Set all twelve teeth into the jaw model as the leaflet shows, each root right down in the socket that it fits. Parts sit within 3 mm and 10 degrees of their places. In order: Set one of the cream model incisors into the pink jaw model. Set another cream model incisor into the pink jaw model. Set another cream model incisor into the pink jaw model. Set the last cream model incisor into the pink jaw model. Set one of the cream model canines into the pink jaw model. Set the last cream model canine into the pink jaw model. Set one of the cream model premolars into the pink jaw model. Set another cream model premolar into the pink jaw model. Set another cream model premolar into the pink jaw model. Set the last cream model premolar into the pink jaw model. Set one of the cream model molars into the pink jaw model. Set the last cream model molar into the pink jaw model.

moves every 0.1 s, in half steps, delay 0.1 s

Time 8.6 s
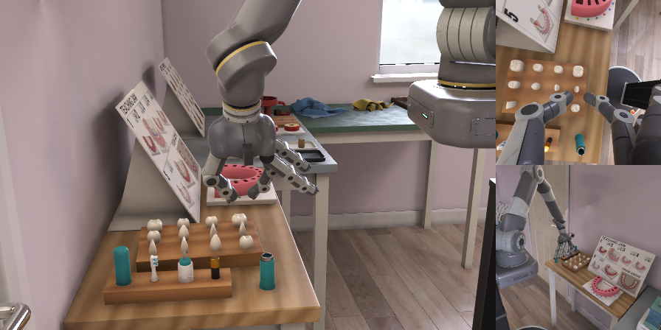C516 R493576473499590544599494515017t500479676i530625657m500519678r470622659e550435461

R500542518
R501536510500502500500
R500532504
R500530500
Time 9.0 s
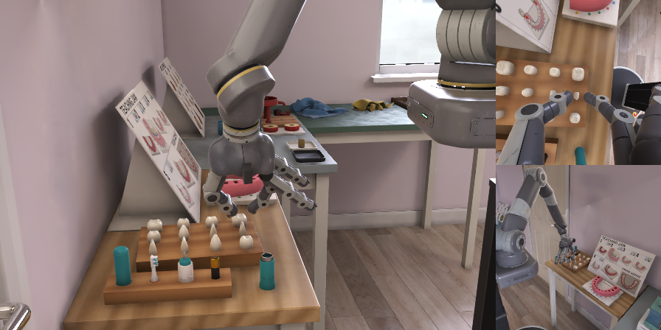C516 R493585477500590544599493514017t500479676i530625657m500520678r470622659e545440460

R500528500
R500524500
R500520500
R500514500
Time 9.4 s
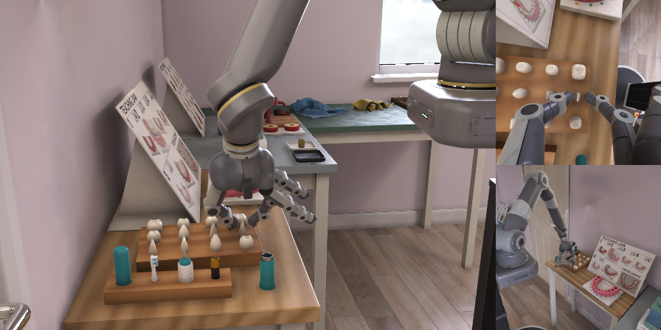C516 R493591477500590544599493514017t500479676i530625657m500520678r470622659e541444458

R500510500
hold
hold
hold
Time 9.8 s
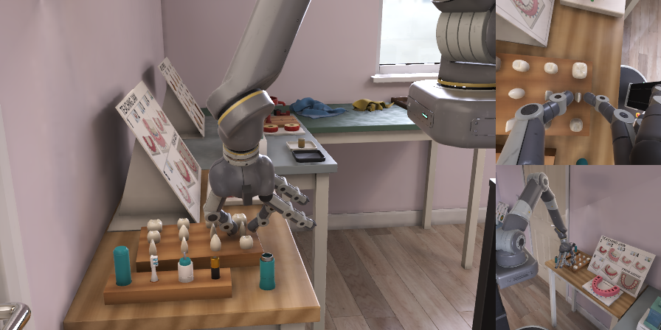C516 R493593477500590544599494514017t500479676i530625657m500520678r470622659e540445457

Rt500505500m500495500r500503497
hold
Rt500505500m500495500
Rt500505500m500495500r500503497
Rt500505500m500495500
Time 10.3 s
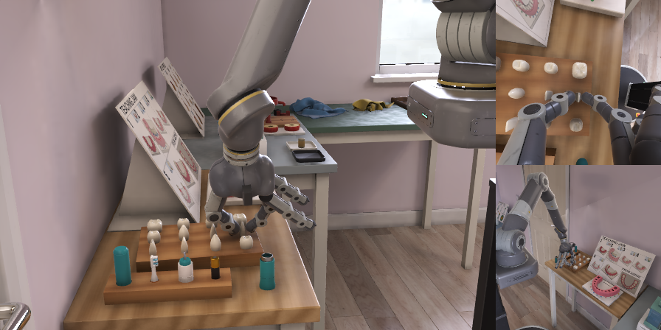C516 R493593476500590544599494514009t500483676i530625657m500515678r470622660e540445457

Rt500501500m500497499
Rt500503498i500497503m500493497r500501499
Rt500505497i500493506m500490495r500496503
Rt500504498i500493506m500494497r500494505
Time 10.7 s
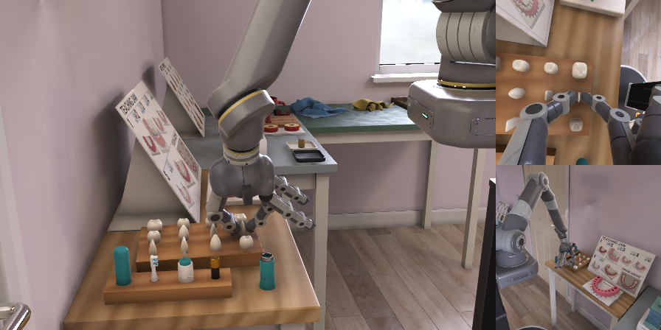C516 R493593476500590544599494514006t500484676i530624657m500514679r470621661e540445457

Rt500502499i500493506m500497499
Ri500495504m500497499r500501499
Ri500497502
R500498502i500500499
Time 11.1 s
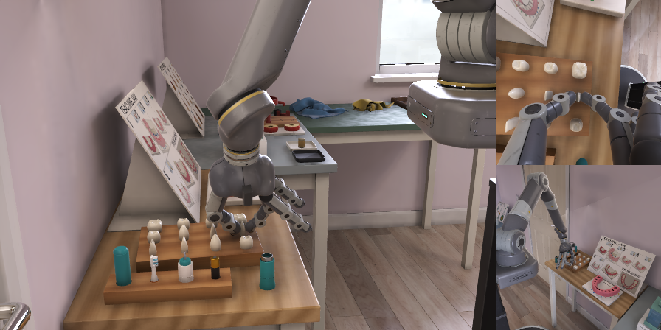C516 R493593477500590544599494514006t500484676i530616664m500514678r470614666e540445457

R500492502i500499500
R500486500i500497502
R500480500
R501474506
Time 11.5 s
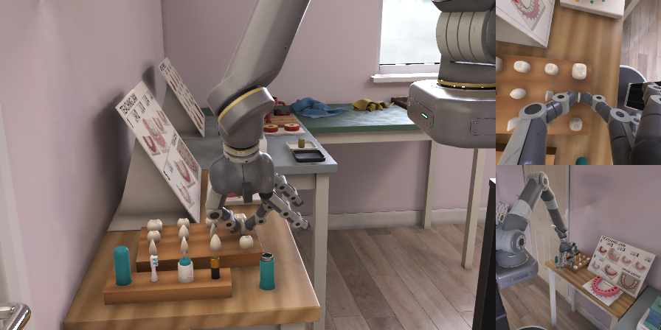C516 R493592477499590544599494514006t500484676i530614665m500514678r470612667e541444458

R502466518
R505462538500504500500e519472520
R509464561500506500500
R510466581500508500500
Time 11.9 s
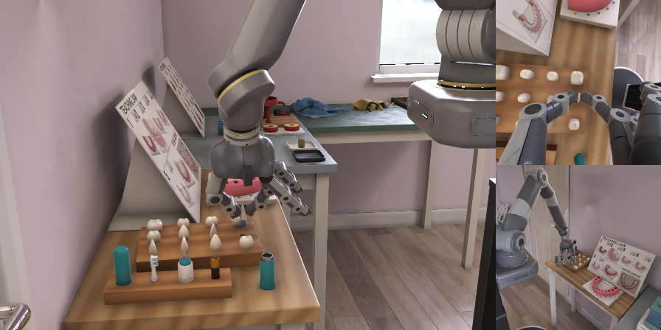C516 R493585481500590544599494513006t500484676i530611667m500514678r470612667e545439461

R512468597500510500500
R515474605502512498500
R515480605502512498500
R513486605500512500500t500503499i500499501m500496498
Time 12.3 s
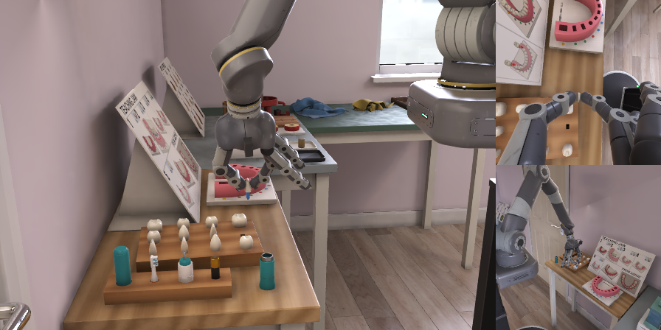C516 R496578501503590544600493506006t500484676i530611667m500514678r470612667e547433472

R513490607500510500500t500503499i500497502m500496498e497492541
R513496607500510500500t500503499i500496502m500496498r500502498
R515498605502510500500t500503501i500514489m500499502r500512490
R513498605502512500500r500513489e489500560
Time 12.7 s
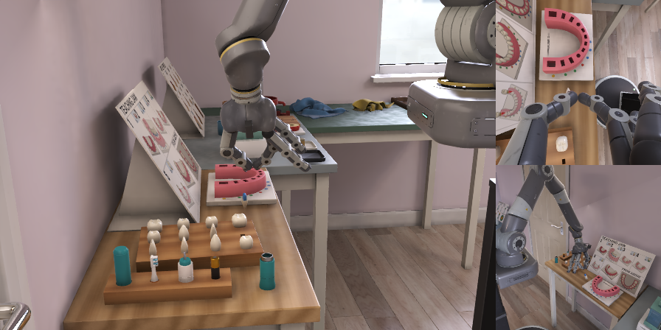C516 R499576524507590543600493498000t500487675i530609669m500509676r470612668e546430482

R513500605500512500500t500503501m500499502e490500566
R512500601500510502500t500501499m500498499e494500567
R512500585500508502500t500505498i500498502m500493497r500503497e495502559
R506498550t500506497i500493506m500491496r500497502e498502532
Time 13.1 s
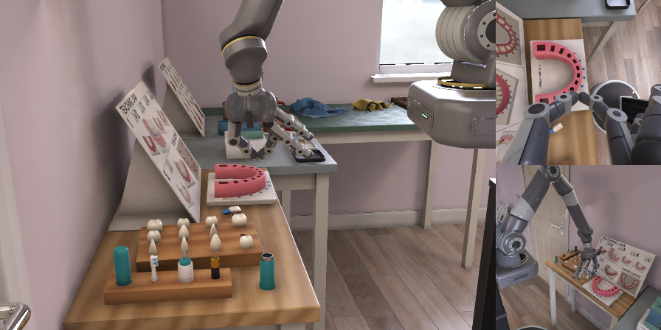C516 R502576547511590543599493490000t500488676i530624658m500509678r470620661e544431496

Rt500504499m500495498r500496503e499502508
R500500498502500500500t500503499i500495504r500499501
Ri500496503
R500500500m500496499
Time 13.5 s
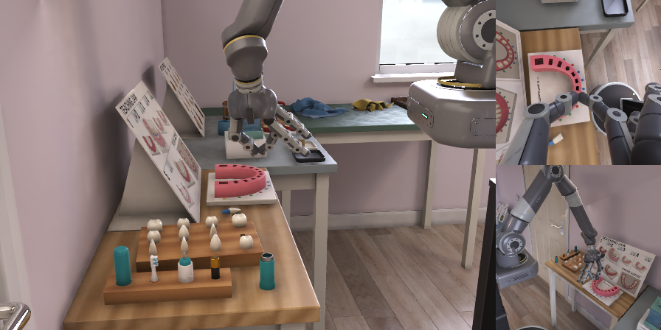C516 R503576554511590543599494487000t500489676i530618663m500508678r470613667e544431500

R500500500i500497502
Rt500496502i500499501m500503502r500502499
Rt500476508i500503498m500523506r500503497
Rt500445508i500507494m500550507r500505496
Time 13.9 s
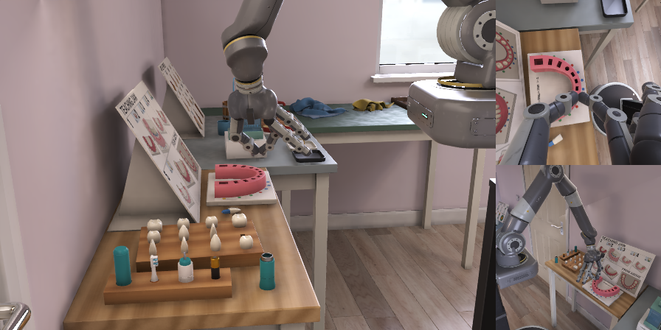C516 R503576554511590543599493487000t500488676i530614665m500509678r470616664e543431500

Rt500431501i500508493m500560503
Rt500444495i500505496m500559494
Rt500468493m500538492r500505496
Rt500481493i500505496r500504496
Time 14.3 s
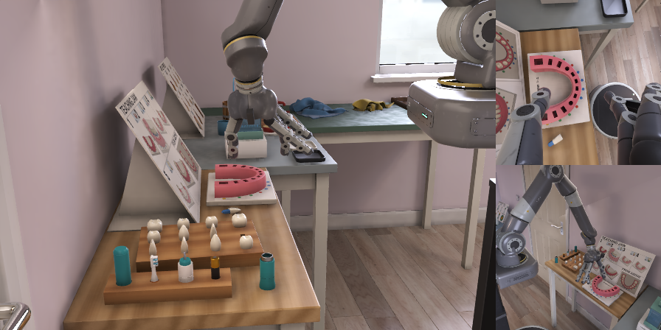C516 R503576554511590543599493487121t500426683i530620662m500570684r470620661e543431500

Rt500488495i500503497
Rt500494497m500501499r500503497
R495498505500500504500t500507498m500491499
R487498510503498508500t500511499m500489499
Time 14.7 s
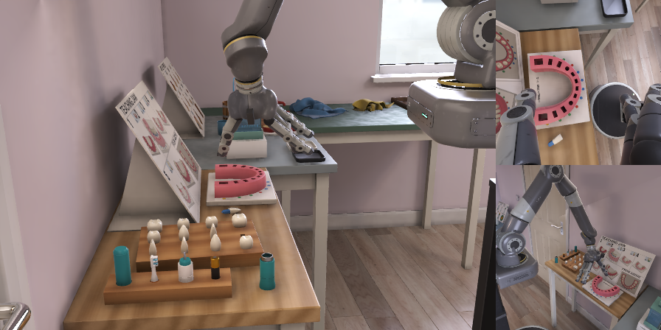C516 R503576554511590543599493487152t500409677i530622659m500589679r470620661e543431500

R489498507t500510499m500489499
R494500503502500502500t500509499m500489500
Rt500508499m500488500
Rt500507500m500488500
